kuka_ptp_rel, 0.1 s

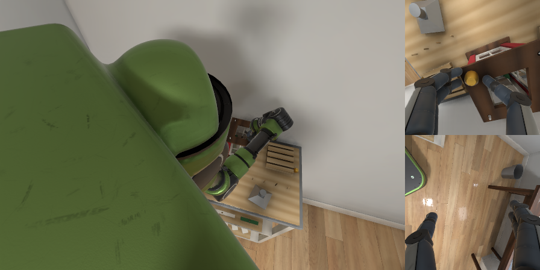R joints 21 -21 111 0 -105 0, 340 -317 110, 40 -15 -90, 85 -31 43, 126, tips 0 -75 146, 12 74 147, -12 74 147. L joints 21 14 89 -39 -102 -97, 498 447 208, 2 -4 -100, -39 92 -4, 36, tips 0 27 145, 12 -26 147, -12 -26 147. Torso joints 842. Base. Head 68 55. Camera 60 68 998, 22 54 -82, 93 -38 0

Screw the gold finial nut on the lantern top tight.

L: PTP_REL {A1 0.09, A2 0.41, A3 -0.59, A4 0.17, A5 -1.28, A6 1.94}
L: GRIP(28.1)
L: SET_thumb({thumb_x 0.0, thumb_y -2.1, thumb_z 0.0})
L: SET_index({index_x 0.0, index_y 2.3, index_z 0.0})
L: SET_middle({middle_x 0.0, middle_y 2.4, middle_z 0.0})
